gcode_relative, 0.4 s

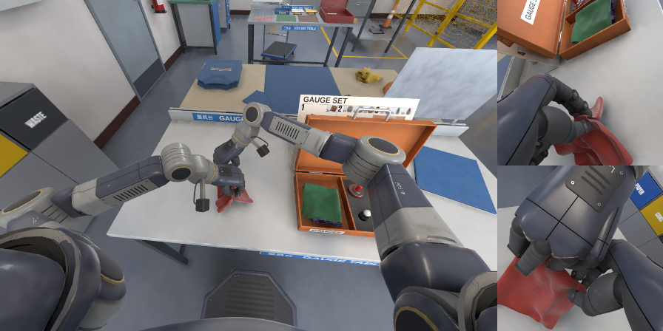R 460 111 96, -1 0 -100, -46 89 0, 1, tips 17 34 124, 25 50 125, 4 50 125, -10 43 56, -22 42 51. L 386 83 95, 7 3 -100, -41 91 0, 0, tips 15 -39 125, 25 -54 125, 8 -53 126, -10 -43 56, -22 -42 51. Base. Head 5 52. Camera 109 8 607, 61 5 -79, 9 -100 0

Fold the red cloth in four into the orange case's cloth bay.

T1 G91 G1 X1.6 Y-5.8 Z42.5 A0.0 B0.0 C-1.7 S0.0
T2 G91 G1 X1.5 Y-3.1 Z39.0 A-0.1 B-0.3 C-1.2 S0.0
